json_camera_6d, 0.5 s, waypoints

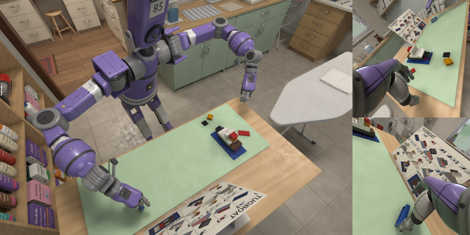R -164 344 723, 3 62 79, 92 28 -26, 60, tips 15 -4 124, 15 98 126, 6 43 74, -10 40 66. L 387 -124 1007, 3 62 79, 15 -78 60, 46, tips 16 -16 124, 24 -77 126, 6 -77 125, -10 -41 66. Base. Camera 1729, -3 -62 -79
{"right": {"position": [-0.164, 0.344, 0.723], "rotation": [0.386, -0.734, 0.559, 0.922, 0.284, -0.263], "gripper": 0.060, "thumb": [0.015, -0.004, 0.124], "index": [0.015, 0.098, 0.126], "middle": [0.006, 0.043, 0.074], "ring": [-0.010, 0.040, 0.066]}, "left": {"position": [0.387, -0.124, 1.007], "rotation": [-0.988, -0.100, 0.121, 0.153, -0.782, 0.604], "gripper": 0.046, "thumb": [0.016, -0.016, 0.124], "index": [0.024, -0.077, 0.126], "middle": [0.006, -0.077, 0.125], "ring": [-0.010, -0.041, 0.066]}, "base": [0.000, 0.000, 0.000]}

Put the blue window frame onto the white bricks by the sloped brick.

{"right": {"position": [-0.176, 0.351, 0.719], "rotation": [0.394, -0.728, 0.562, 0.919, 0.290, -0.268], "gripper": 0.061, "thumb": [0.015, -0.004, 0.124], "index": [0.014, 0.098, 0.125], "middle": [0.006, 0.043, 0.074], "ring": [-0.010, 0.040, 0.065]}, "left": {"position": [0.387, -0.124, 1.007], "rotation": [-0.988, -0.100, 0.121, 0.153, -0.782, 0.604], "gripper": 0.046, "thumb": [0.016, -0.016, 0.124], "index": [0.024, -0.077, 0.126], "middle": [0.006, -0.076, 0.125], "ring": [-0.010, -0.041, 0.066]}, "base": [0.000, 0.000, 0.000]}
